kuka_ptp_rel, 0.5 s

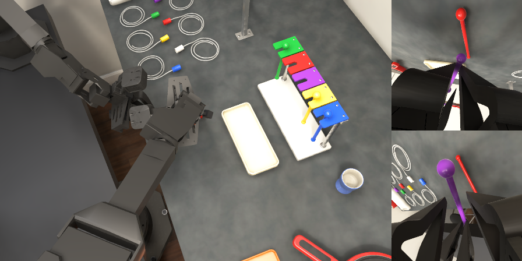R joints 43 24 88 25 48 -133, 405 -62 121, 6 49 -87, -29 -83 -48, 30. L joints 69 28 89 -44 38 72, 342 -26 108, 58 -31 -75, 45 89 -2, 7. Camera 311 -457 831, 13 42 -90, 89 -44 -8

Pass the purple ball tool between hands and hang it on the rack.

R: PTP_REL {A1 0.14, A2 0.61, A3 -0.42, A4 0.07, A5 -0.28, A6 -0.05}
R: GRIP(0.0)
L: PTP_REL {A1 -0.07, A2 -0.03, A3 0.06, A4 0.03, A5 -0.05, A6 -0.22}
L: GRIP(21.5)
